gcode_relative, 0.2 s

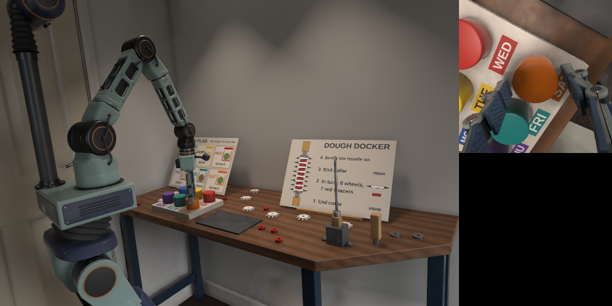R 427 84 78, 1 0 -100, -64 -77 0, 69. Base. Camera -298 -1020 472, 65 74 -17, 74 -66 -8

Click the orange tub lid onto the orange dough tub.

G91 G1 X0.0 Y0.0 Z13.0 A0.0 B0.0 C0.0 S100.4
